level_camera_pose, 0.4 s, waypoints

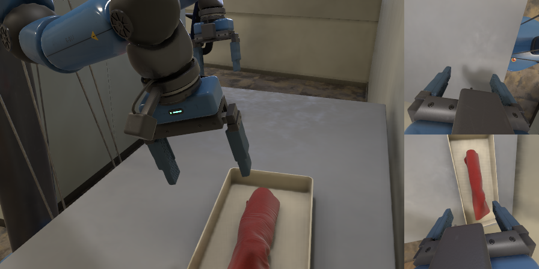R 5 267 483, 30 94 14, 94 -26 -24, 94. L 40 280 1047, 10 96 -27, -90 20 38, 94. Base. Camera 428, 0 41 91, 100 1 0
R501567371530594514594474476094 L510570512510596473410520538094 B500500500

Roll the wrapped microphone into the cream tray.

done
